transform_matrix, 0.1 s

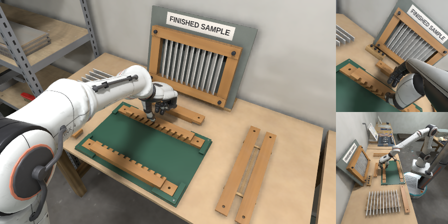R 553 392 79, 1 0 -100, 91 42 1, 26, tips 21 43 176, 33 90 178, 9 89 178, -14 57 93, -30 56 85. Base. Camera 230 -158 736, 40 58 -71, 82 -57 0
matrix: -0.421 0.907 0.008 0.553 0.907 0.421 0.001 0.392 -0.002 0.008 -1.000 0.079; gripper: 0.026; thumb: 0.021 0.043 0.176; index: 0.033 0.090 0.178; middle: 0.009 0.089 0.178; ring: -0.014 0.057 0.093; little: -0.030 0.056 0.085
base: 0.000 0.000 0.000

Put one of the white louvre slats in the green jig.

matrix: -0.421 0.907 0.007 0.553 0.907 0.421 0.001 0.392 -0.002 0.007 -1.000 0.086; gripper: 0.010; thumb: 0.021 0.052 0.176; index: 0.033 0.082 0.178; middle: 0.009 0.084 0.178
